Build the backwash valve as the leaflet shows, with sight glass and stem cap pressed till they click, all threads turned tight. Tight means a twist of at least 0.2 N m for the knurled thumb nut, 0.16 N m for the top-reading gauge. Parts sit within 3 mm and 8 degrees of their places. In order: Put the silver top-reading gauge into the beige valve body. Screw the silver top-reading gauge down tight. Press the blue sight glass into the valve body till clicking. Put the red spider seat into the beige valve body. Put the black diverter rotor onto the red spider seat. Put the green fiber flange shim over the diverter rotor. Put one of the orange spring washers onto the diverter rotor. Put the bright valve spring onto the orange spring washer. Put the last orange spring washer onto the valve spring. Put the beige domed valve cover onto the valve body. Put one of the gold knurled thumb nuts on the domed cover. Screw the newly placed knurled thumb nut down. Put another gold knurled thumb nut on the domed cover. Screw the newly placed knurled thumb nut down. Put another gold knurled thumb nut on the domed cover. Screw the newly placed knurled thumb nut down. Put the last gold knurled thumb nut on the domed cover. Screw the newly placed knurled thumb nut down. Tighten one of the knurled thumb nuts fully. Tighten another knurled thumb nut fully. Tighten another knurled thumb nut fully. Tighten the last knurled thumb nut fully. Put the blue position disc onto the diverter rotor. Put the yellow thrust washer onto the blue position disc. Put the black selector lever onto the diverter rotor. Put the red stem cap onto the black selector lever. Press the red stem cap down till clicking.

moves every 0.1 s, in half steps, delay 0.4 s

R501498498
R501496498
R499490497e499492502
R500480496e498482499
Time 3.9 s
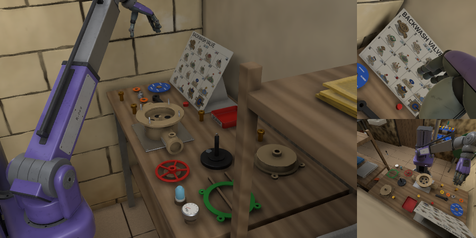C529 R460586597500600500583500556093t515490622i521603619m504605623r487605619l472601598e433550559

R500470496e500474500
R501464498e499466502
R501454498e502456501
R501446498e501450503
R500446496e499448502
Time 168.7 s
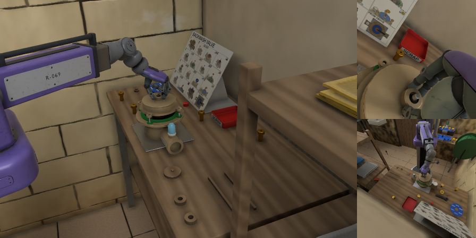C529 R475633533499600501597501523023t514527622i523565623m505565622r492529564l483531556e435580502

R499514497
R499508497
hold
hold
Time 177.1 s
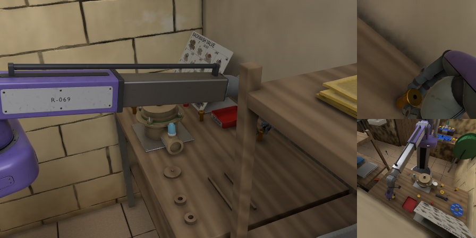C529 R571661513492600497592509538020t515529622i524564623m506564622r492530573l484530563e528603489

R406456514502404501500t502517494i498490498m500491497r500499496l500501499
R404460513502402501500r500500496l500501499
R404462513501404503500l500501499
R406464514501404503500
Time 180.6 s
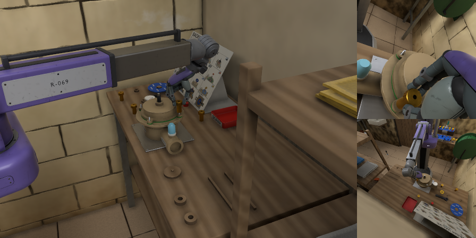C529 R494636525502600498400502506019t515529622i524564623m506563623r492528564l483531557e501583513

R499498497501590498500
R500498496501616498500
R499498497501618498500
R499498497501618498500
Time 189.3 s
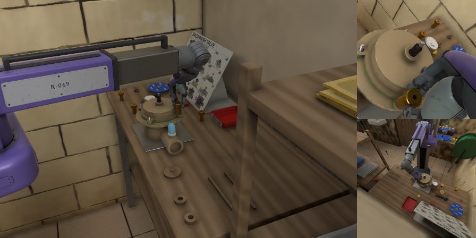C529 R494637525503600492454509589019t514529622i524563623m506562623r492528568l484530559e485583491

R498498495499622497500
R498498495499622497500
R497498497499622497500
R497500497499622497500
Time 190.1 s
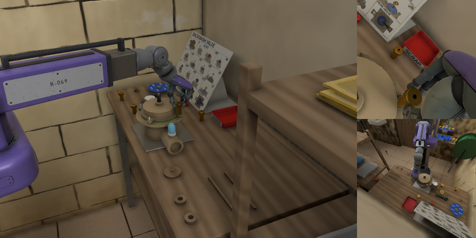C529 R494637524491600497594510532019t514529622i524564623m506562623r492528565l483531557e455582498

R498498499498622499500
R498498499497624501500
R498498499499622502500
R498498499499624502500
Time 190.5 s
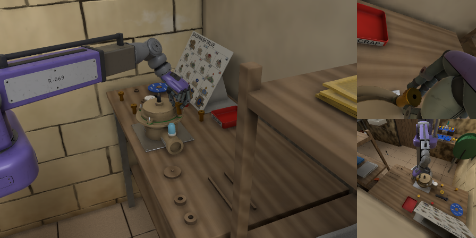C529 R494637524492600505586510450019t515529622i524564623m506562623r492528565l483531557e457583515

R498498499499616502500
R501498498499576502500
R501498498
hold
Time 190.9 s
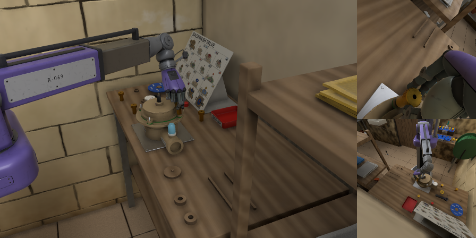C529 R494637524499600510518510402019t515529622i524564623m506562623r492528565l483531557e471583528

hold
Rt503513496i498492498m500492497
Rt501505499i499497500m500497499r500500499
Rt500499500i500501500m500501500r500500501
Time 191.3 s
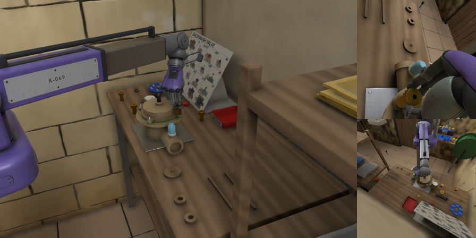C529 R494637525503600509474509404019t515529622i524564623m506562623r492528565l483531557e479583530

R501498498500492500500r499500500
R502498496500452500500i500501500m500501500r500500499
R502500496500408500500t500499500i500501500r500500499
R502498496500384500500t500497500i500503500m500502500
R501498498500378500500t500494499i500506499m500508499r500500503l500500503
R501498498501378498500t500495500i500505500m500509499r500501505l500500504
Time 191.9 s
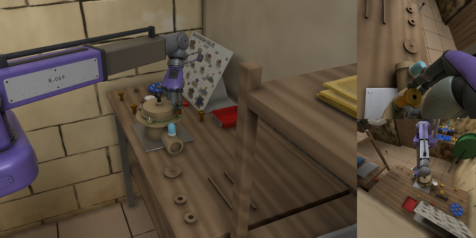C529 R494637525501600509486509401023t514527622i524566623m506564624r492528566l483531557e476583529

R501498498501378498500t501498500m500506499r500501505l499500509
R501498498501376498500t501501500m500501500l500500505
R501496498503376499500r499502505l500500506
R501496498503376499500r499502505l500500505
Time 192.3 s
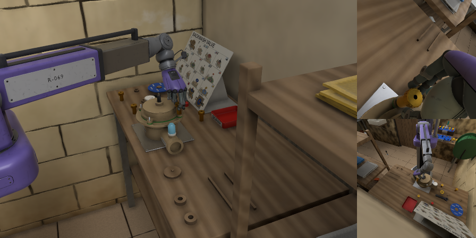C529 R494637525493600507563509423033t514522622i524570623m506571623r492528568l483531559e461583521

R500496500503378499500
R500498500503378499500r500501503l500501502
R500498500503378499500l500501502
R499498497503378499500
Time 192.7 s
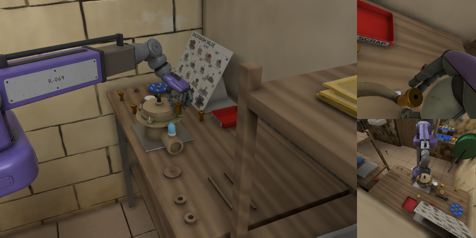C529 R494637525490599499599510498034t515523622i524571623m506572623r492530575l482531567e454582503

R501496498504378500500l500501502
R500496500504376502500
R500496500504376502500
R498496499502376501500
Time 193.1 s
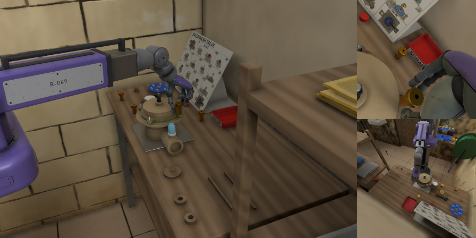C529 R494638525494599492567510574033t515523622i524571623m506572623r492531578l482531569e462583490

R498496499501378503500
R496498498501378503500
R496498498501378503500
R497498497499376502500
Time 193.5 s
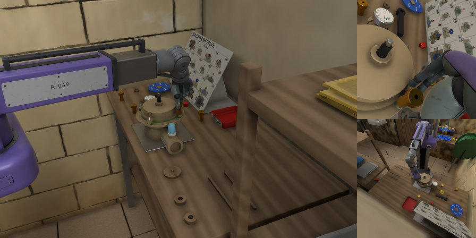C529 R494637525503600490487510599034t515523622i524572623m506572623r492531578l482532570e479583488

R499498497498376504500i499500499
R499498497497378503500
R499496497497386501500
R499496497499426502500
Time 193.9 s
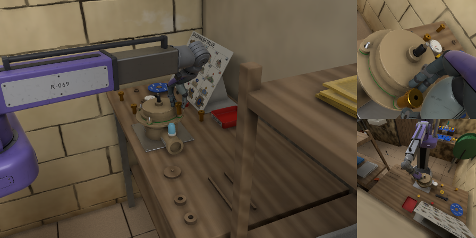C529 R494637525509600496417510555033t515523622i524572623m506572623r492531578l482532570e494583501

R499496497499468502500
hold
R499498497
hold
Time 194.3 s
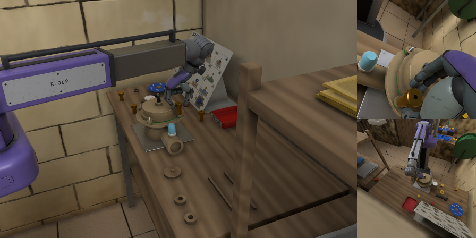C529 R494637525509600502402509485033t515523622i523571622m506572623r492531578l482532570e496583516

Rt500503500m500497500
Rt500504500i501499500m500495500
Rm500495500
Rt500504500m500495500
Ri500498500m500495500
Rt500504500m500495500
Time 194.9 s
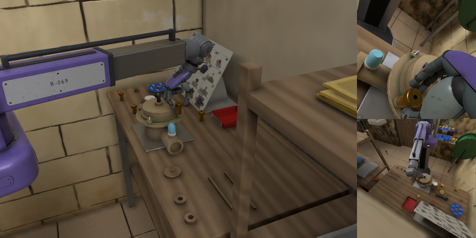C529 R494637525509600502402509482031t515525622i523571622m506570623r492531578l482532570e496583517

Rt500498500m500499500
Ri500499501
Ri500499501
Ri500497500m500500499
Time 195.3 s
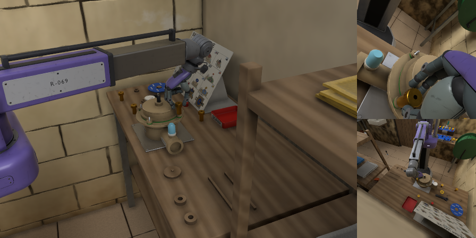C529 R494637525509600502402509482024t515528622i524569622m506565623r492531578l482532570e496583517

R499498497i500494499
Ri500493499
Ri500496500
Rt500503500i499501500m500499500
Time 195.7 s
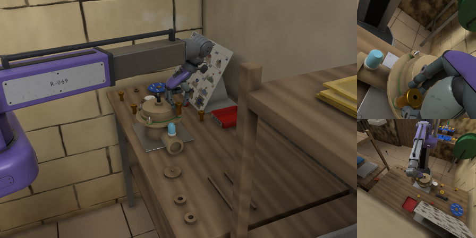C529 R494637525509600502402509482026t515526622i524568623m506565623r492531578l482532570e496583517

Rt501510497i499498499m500496498r500499497l501500498
Rt501516495i499494498m500493497r500499496l502499496
R499498497500526500500t501512497i499495499m500494498r500499496
R498498499500570500500i499494499r500499496l502499496
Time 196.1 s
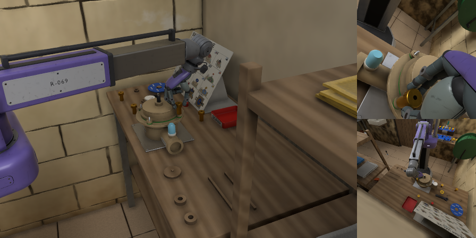C529 R494637525509600502402509482024t515526622i524564623m506565623r492531578l482532570e496583517

R500498500500608500500t501511497r500499496l501499496
R500498500500620500500t502513496i499493499m499493498r500499496l501499496
R501498498500624500500t502515495i499493498r500499496l501499496
R501498498503624499500t502516495i499492498m499492497r500499496l501500497
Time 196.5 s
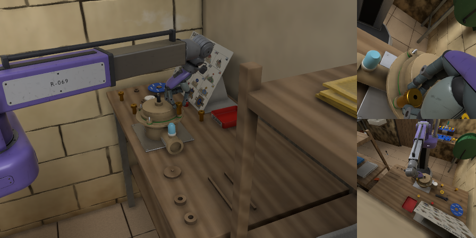C529 R494637525509600500400509503020t515529621i524564623m507564622r492530574l483531566e497583513

R501498498503624499500t502518495i499491498m500491497r500499496l501500497
R501498498501622498500r500499496
R501498498501622498500t503517494i498491498r500499496l500501498
R502500496501624498500
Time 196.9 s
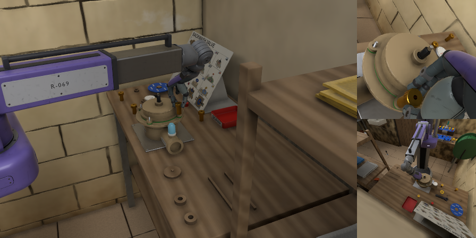C529 R494637525505600492437509577019t515529621i524564623m506563622r492529570l484530561e491583496

R500500496501622498500
R500500496499622497500r500500497l500501499
R500500496499622497500
R500500496499624497500
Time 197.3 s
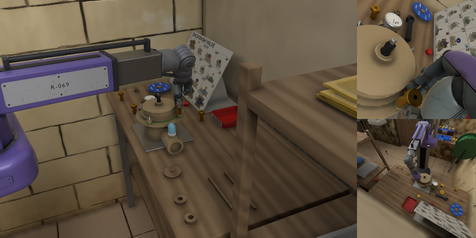C529 R494637525497600491517510598019t514529622i524563623m506563623r492528566l483531558e474583487

R500500496499624497500
R499498497496622498500
R497498497496622498500
R498500495496624498500
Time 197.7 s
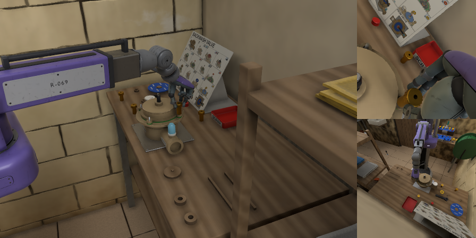C529 R494637525491599496585510551019t515530621i524564623m506563623r492528564l483531556e458583493

R498498495498622499500
R497498497497624501500
R497498497497622501500
R497498497497624501500
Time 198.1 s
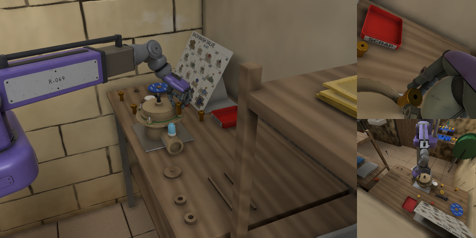C529 R494637525491600504595510469019t515530622i524564623m506563623r492528564l483531556e454583509

R496498498497624501500
R496498498498622504500
R499498497498596504500
R499498497499550502500
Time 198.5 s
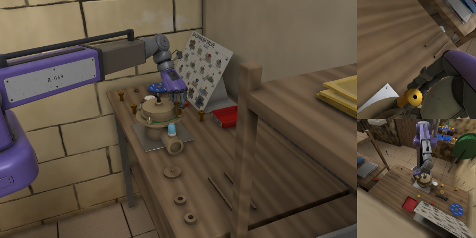C529 R494637525497600509538510408019t515529622i524564623m506563623r492528564l483531556e465583525

hold
hold
hold
Rt501509498i499495499m500495499
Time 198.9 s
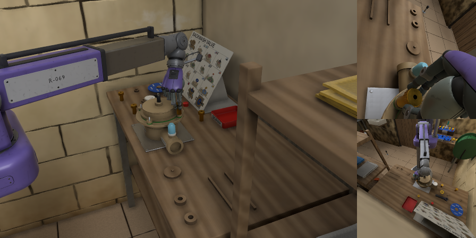C529 R494637525503600509475509404019t515529622i524564623m506563623r492528564l483531556e479583530

Rt501500500i500501500m500499500r500500499
Rt500499500m500501500r500500499
R499498497500492500500i500501500r499500500
R501500498500452500500t500500499i500501500m500501500r500500501
R501500498502410501500t500499500i500502500m500502500l500500501
R502498496500384500500t500495500i500506500m500506500r500500501l500500502
R502496496501380498500i500507499m500508499r500500503l500500507
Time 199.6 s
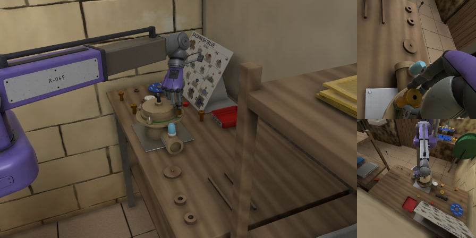C529 R494637525503600509475509404022t515527622i524565623m506564623r492528564l483531556e478583530

R501496498501378498500t500497500i500504500m500505500r499502507l500500505
R501498498501378498500r499502507l500500507
R501498498501376498500t500501500r500501505l500500504
R501498498501376498500r500501503l500500506
